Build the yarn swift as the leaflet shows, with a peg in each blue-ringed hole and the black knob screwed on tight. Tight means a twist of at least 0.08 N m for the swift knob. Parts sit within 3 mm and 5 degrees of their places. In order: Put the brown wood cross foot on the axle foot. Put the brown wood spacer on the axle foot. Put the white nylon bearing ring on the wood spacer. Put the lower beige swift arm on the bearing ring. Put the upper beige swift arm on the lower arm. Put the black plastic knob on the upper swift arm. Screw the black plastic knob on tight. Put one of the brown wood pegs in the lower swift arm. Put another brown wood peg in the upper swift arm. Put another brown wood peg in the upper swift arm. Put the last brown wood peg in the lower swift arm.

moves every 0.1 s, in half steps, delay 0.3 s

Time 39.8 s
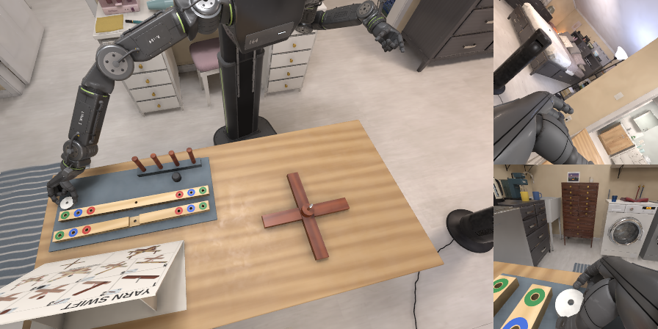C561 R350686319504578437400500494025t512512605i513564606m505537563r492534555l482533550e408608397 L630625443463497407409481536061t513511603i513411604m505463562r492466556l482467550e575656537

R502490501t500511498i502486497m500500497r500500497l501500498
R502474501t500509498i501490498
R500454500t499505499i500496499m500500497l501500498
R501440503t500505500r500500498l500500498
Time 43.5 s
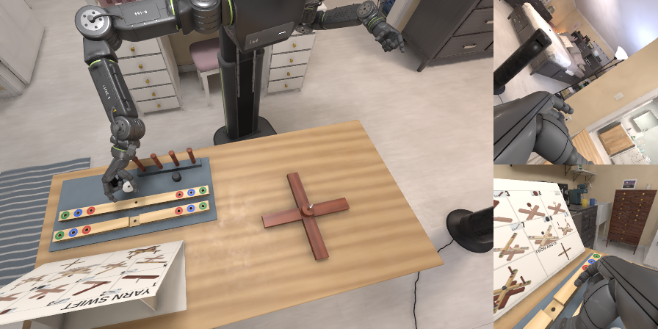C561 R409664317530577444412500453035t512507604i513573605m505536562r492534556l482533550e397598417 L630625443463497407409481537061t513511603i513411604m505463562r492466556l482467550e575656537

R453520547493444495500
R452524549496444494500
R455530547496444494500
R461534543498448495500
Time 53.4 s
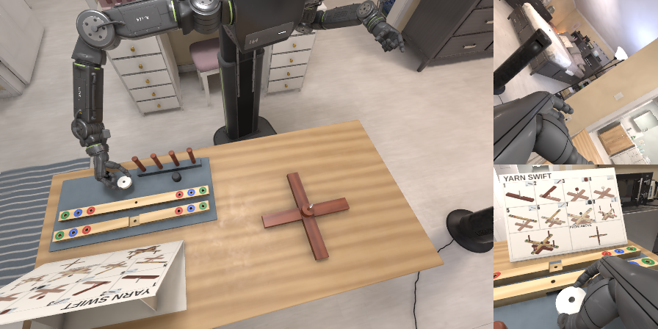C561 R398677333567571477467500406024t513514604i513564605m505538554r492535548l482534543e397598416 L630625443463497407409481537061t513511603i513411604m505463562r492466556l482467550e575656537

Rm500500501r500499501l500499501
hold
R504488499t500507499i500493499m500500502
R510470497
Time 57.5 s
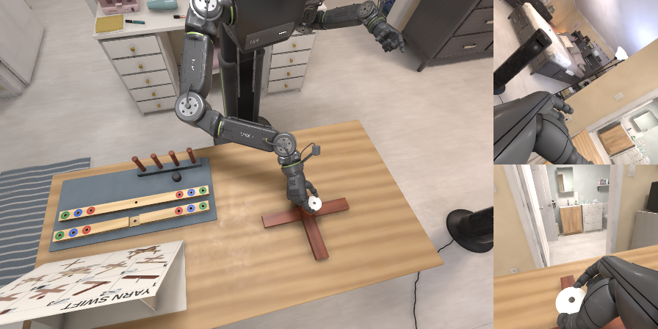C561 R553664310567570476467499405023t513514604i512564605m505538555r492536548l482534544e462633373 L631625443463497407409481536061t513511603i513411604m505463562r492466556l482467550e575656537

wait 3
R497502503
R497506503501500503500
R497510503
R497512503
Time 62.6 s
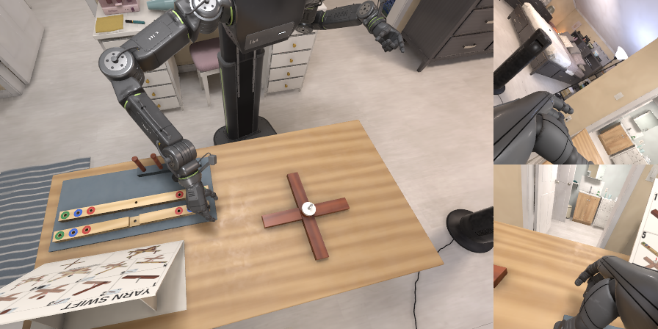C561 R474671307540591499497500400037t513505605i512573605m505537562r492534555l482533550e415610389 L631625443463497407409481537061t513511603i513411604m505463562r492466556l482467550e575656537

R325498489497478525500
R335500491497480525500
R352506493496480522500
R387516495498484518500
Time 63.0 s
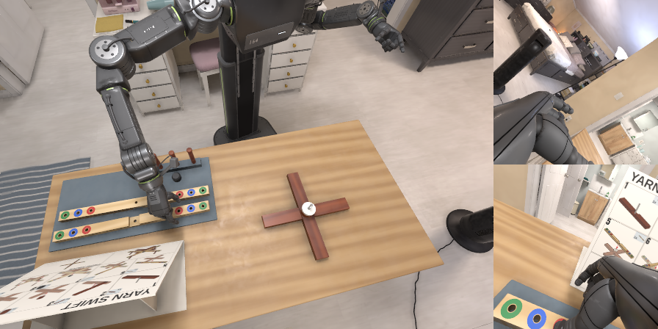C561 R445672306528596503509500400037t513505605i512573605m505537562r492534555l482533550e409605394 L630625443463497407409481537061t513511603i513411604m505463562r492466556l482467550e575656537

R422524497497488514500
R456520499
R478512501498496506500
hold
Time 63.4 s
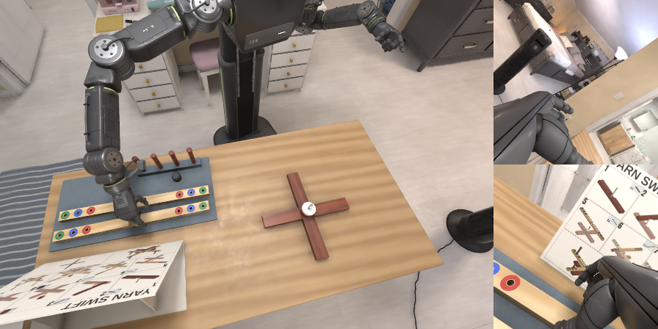C561 R423673304517598504519500402037t513505605i512573605m505537562r492534555l482533550e409605395 L630625443463497407409481537061t513511603i513411604m505463562r492466556l482467550e575656537

hold
hold
R501498503
hold
hold
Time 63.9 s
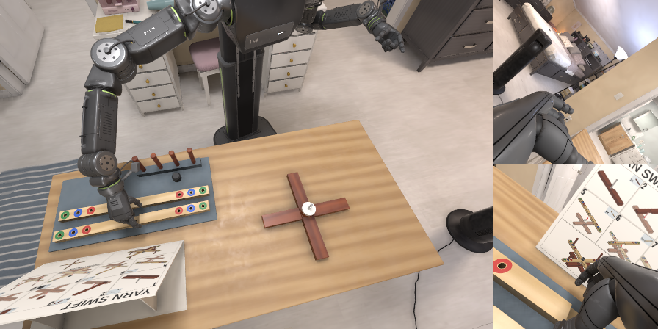C561 R419676304514599503521500402037t513505605i512573605m505537562r492534555l482533550e410607394 L630625443463497407409481537061t513511603i513411604m505463562r492466556l482467550e575656537

R503498503
R505496504
hold
hold
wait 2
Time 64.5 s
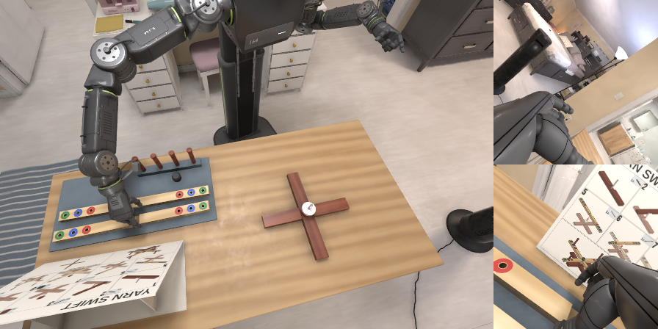C561 R419676304514599503521500402037t513505605i512573605m505537562r492534555l482533550e410607394 L630625443463497407409481536061t513511603i513411604m505463562r492466556l482467550e575656537

Ri501501500
Rt500496501i502505501m499500510
Rt500491500i505509500m499510527
Rt500487499i505510499m499535539
Rt500488498i505510498m501546531
Rm501541515
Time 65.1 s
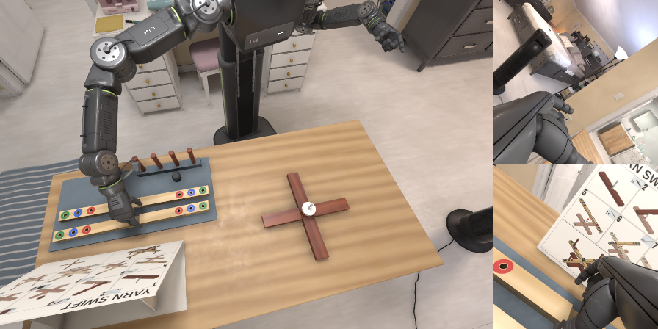C561 R419676304514599503521500402041t513503605i513577606m505536569r492534555l482533550e409607395 L630625443463497407409481536061t513511603i513411604m505463562r492466556l482467550e575656537

Rt500497499i502504499m501523502
Rm500510499
hold
Rt500504501i500498501m500499500
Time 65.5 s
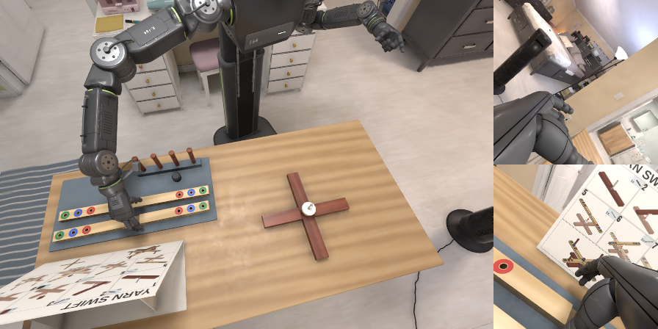C561 R419676304514599503521500402080t513490603i519588604m505584606r492534555l482533550e409607395 L630625443463497407409481536061t513511603i513411604m505463562r492466556l482467550e575656537

R501500503t500511501i500489501m500492500
R501502503t500516501i500484501m500487500
R501506503t500513500m500488500
R502508501t500510500i500490500m500488500
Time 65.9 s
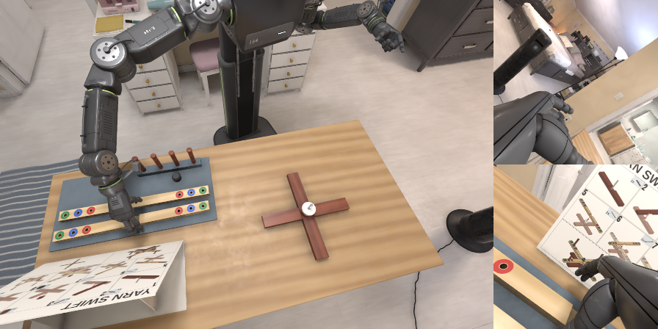C561 R419676304514599503521500402080t513492604i520588605m505588605r492534555l482533550e409607395 L630625443463497407409481536061t513511603i513411604m505463562r492466556l482467550e575656537

R502512501i500495500m500495500
R501516503i500496500m500495500
R501526503t500505500i500499500m500499500
R501536503t500501500
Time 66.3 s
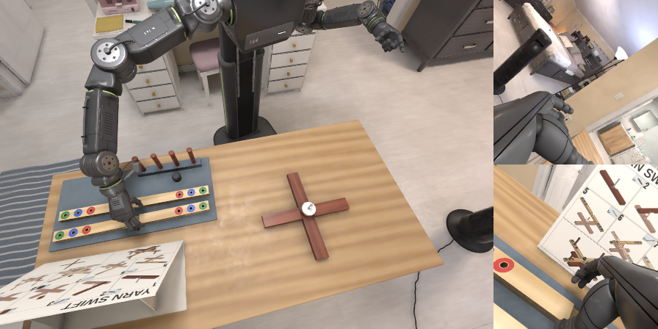C561 R419677304514599503521500402051t513508604i520571605m505572605r492534555l482533550e410607394 L630625443463497407409481536061t513511603i513411604m505463562r492466556l482467550e575656537

R501540503t500505500i500494500m500495500
R501540503t500509500i500489500m500489500
R499530502t500511500i500488500m500488500
Rt500511500i500488500m500488500
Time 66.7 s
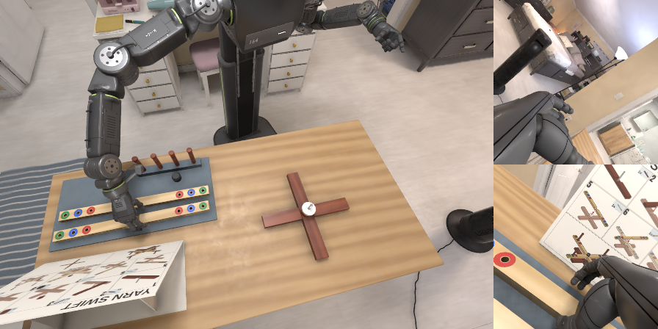C561 R419680304514599503521500402045t513511604i520569605m505570605r492534555l482533550e411609393 L630625443463497407409481537061t513511603i513411604m505463562r492466556l482467550e575656537

Rt500502500i500499500m500499500
Rt501513497i499494498m500496498r500500499l500500499
Rt502524492i498488496m500491496r500500497l501500498
Rt503528489i498485495m500488495
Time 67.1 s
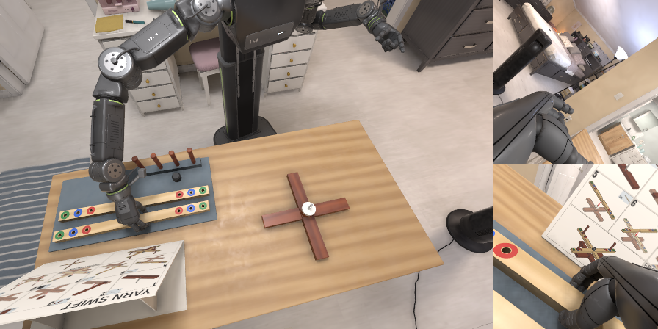C561 R419686304514599503521500402028t513518605i520559606m505559606r492534555l482533550e412612392 L630625443463497407409481537061t513511603i513411604m505463562r492466556l482467550e575656537

R501498503498500510500l501500498
R504492501496500522500t503529489i498482495m499486495r500500498l501500498
R504484501495500526500r500500498
R504478501494500521500r500500498l500500498
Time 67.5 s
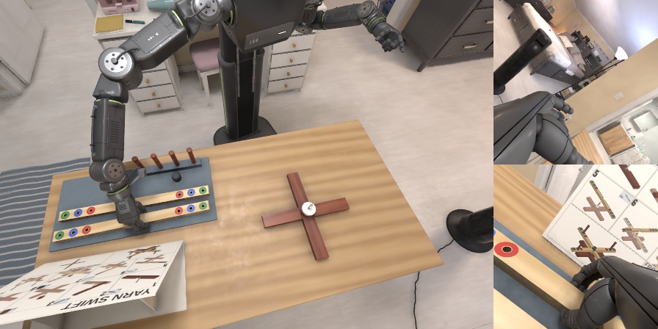C561 R419686304514599503521500402026t513520604i520559605m505559605r492534553l483533548e412612392 L630625443463497407409481537061t513511603i513411604m505463562r492466556l482467550e575656537

R503462503495500513500
R503446503r500500498l500500498
R503440503
R501440503
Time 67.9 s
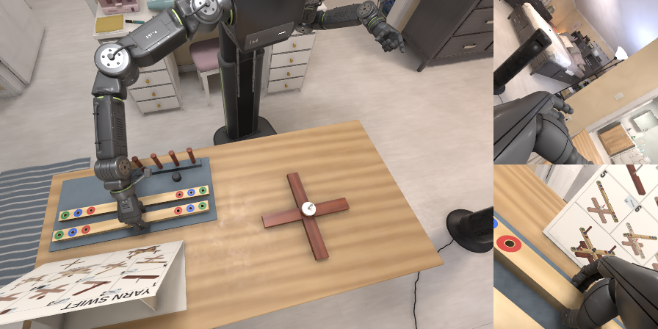C561 R419684304502600501521500402026t513520604i520558606m505559605r492534551l483533546e411609393 L630625442463497407409481536061t513511603i513411604m505463562r492466556l482467550e575656537

R501454503r500501498l500501499
R499470502
hold
hold
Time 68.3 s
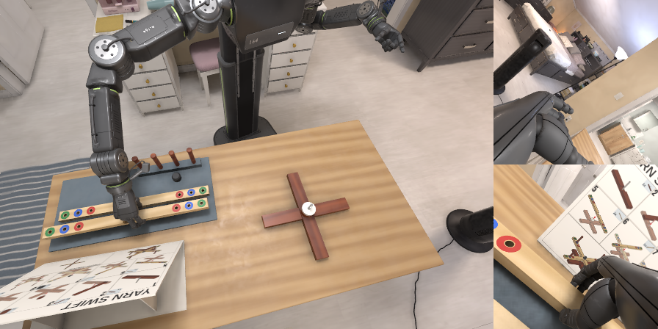C561 R419676304500600500521500402026t513520604i520558606m505559605r492534549l482533544e409605395 L630625443463497407409481536061t513511603i513411604m505463562r492466556l482467550e575656537

Rr499501499l500501499
hold
R501496503
R506482502
R512464502
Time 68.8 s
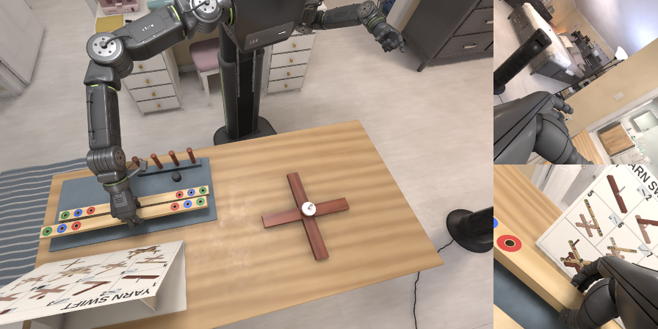C561 R419674304500600500521500402026t513520604i520558606m505559605r492535547l482534543e408604396 L630625442463497407409481536061t513511603i513411604m505463562r492466556l482467550e575656537

R537448503500498500500
R568440506500496500500
R606444507501494498500
R637456509501494498500
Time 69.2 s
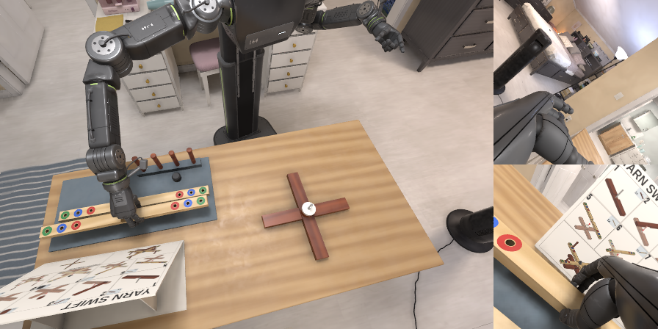C561 R420671304500600500521500402026t513520604i520558606m505559605r491535547l482535543e408604396 L630625442463497407409481536061t513511603i513411604m505463562r492466556l482467550e575656537

R656468510499492497500
R666478512e525512467
R669482510499494497500e538516454
R671484511499494497500e547518447
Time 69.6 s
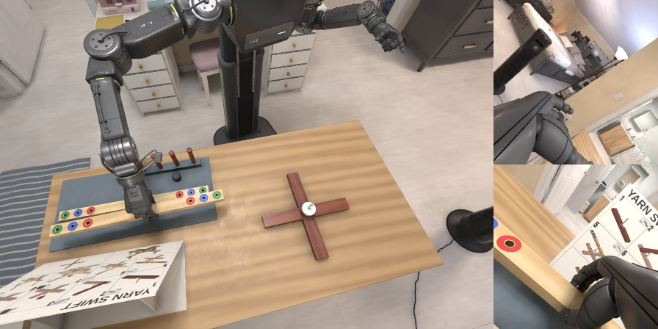C561 R437664305501600501524500403026t513520604i520558606m505559605r491535547l482535543e407602397 L630625443463497407409481536061t513511603i513411604m505463562r492466556l482467550e575656537

R671484511
R671486511499496497500
R670486513499496497500
R670486513499496497500
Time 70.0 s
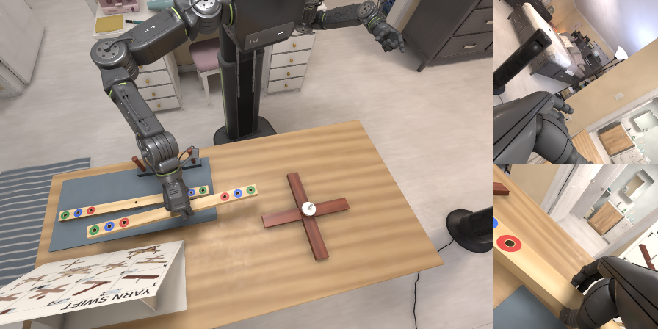C561 R463661306502600500527500404026t513520604i520558606m505559605r491535547l482535543e412605390 L630625442463497407409481536061t513511603i513411604m505463562r492466556l482467550e575656537

R670484513499496497500
R670484513e606522436
R670486513e613518441
R670486513e624514445
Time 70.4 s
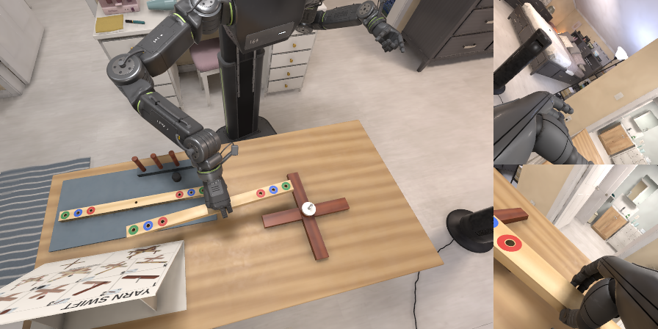C561 R490660307503600500529499404026t513520604i520558606m505559605r491535547l482535543e423609381 L631625442463497407409481536061t513511603i513411604m505463562r492466556l482467550e575656537

R670486513e632512452
R670486513497502501500e642508460
R670488513497506501500e654506469
R670492513497508503500e663500480
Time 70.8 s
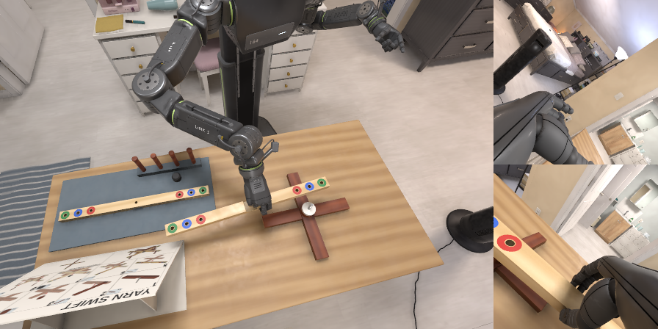C561 R517658309504600501530499405026t513520604i520558606m505559605r491535547l482535543e440613371 L631625442463497407409481536061t513511603i513411604m505463562r492466556l482467550e575656537

R659500513497510503500
R645510512497510503500
R609522510497510503500
R572534507
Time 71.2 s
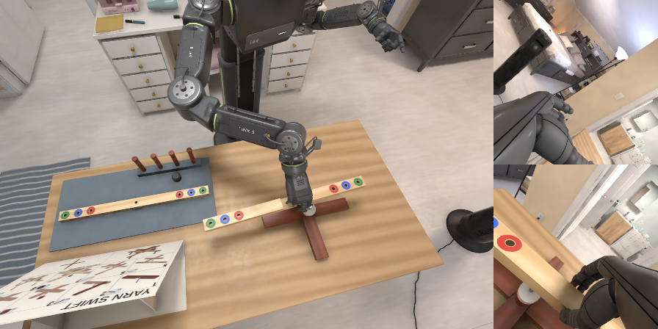C561 R544657310503600500527499404026t513520604i520558606m505559605r491535547l482535543e464614366 L631625443464497407409481536061t513511603i513411604m505463562r492466556l482467550e575656537

R537532505497504501500
R514522503
hold
hold
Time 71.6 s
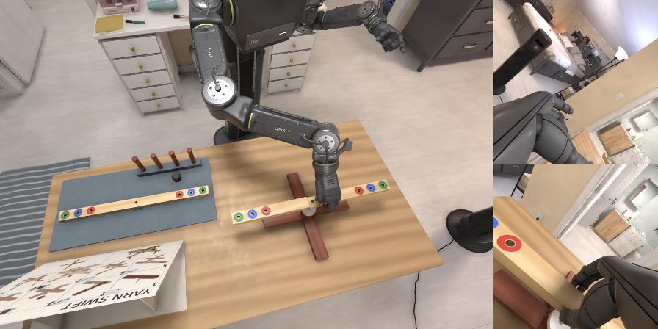C561 R561661312501600499522499403026t513520604i520558606m505559605r491535547l482535543e485615367 L631625443463497407409481536061t513511603i513411604m505463562r492466556l482467550e575656537

hold
hold
hold
hold
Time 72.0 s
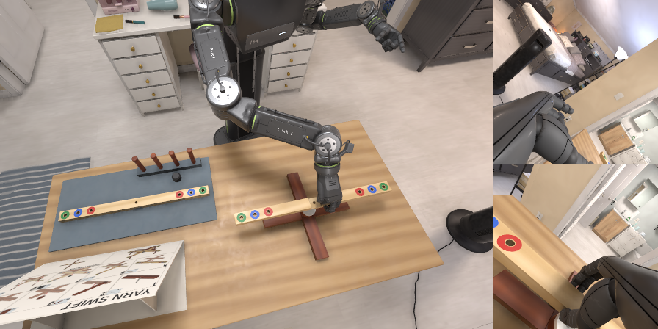C561 R562663312501600498522498402026t513520604i520558606m505559605r491535547l482535543e487616368 L631625443463497407409481536061t513511603i513411604m505463562r492466556l482467550e575656537

R496498501t502529489r500501500
R494498500
hold
hold
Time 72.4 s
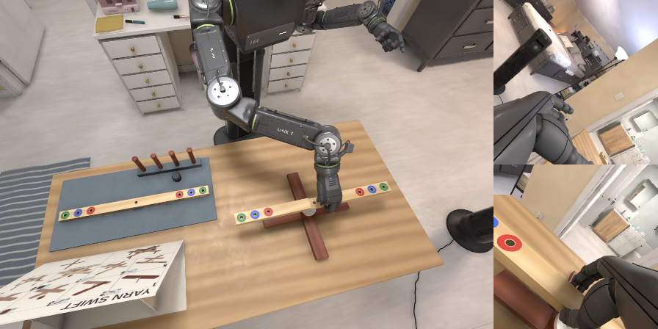C561 R562663312501600498522498402026t513520604i520558606m505559605r491535547l482535543e487616368 L631625443463497407409481536061t513511603i513411604m505463562r492466556l482467550e575656537

hold
R497496501
R497500501
R497504501499502502500
